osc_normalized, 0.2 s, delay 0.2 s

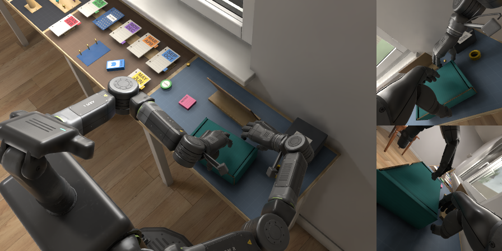R 574 -60 866, 13 36 -93, -15 93 34, 42, tips 15 18 124, 21 76 125, 4 75 125, -13 76 121, -27 78 110. L 435 -35 926, 6 1 -100, -99 -13 -6, 85, tips 15 5 124, 21 -98 126, 4 -94 126, -12 -98 122, -27 -98 106. Base. Camera 46 -438 2007, 31 44 -84, 72 -69 -9

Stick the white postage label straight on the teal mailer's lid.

[0.000, 0.000, 0.000, 0.000, 0.000, 0.000, 0.12, 0.000, 0.000, 0.000, 0.000, 0.000, 0.000, 0.000, 0.000, 0.000, 0.000, 0.000, 0.000, 0.000, 0.000, 0.000, 0.000, 0.000, 0.000, 0.000, 0.000, 0.000, -0.82, 0.000, 0.000, 0.000, 0.000, 0.000, 0.000, 0.000, 0.000, 0.000, 0.000, 0.000, 0.000, 0.000, 0.000, 0.000, 0.000, 0.000, 0.000]
